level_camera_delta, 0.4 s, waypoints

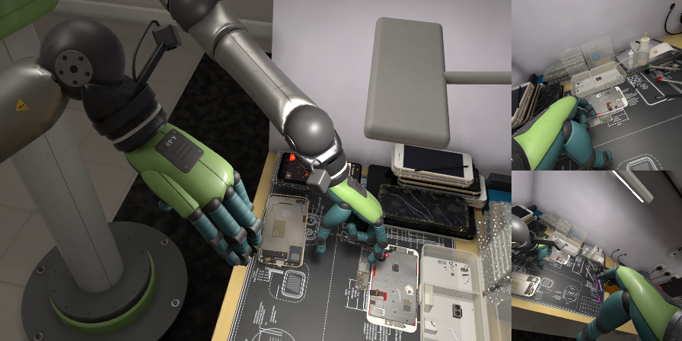R -54 438 330, 0 100 0, 90 0 -44, 96, tips 15 -12 123, 21 106 124, 4 106 125, -13 107 122, -28 104 102. L 153 662 434, -15 94 -30, -98 -11 14, 48, tips 15 -4 124, 15 -89 124, 6 -44 74, -10 -40 66, -21 -39 60. Camera 710, 0 73 68, 100 0 0

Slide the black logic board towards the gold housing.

R500500500 L502504499500499500499t500500500i500500500m500500499r500500500l500500500
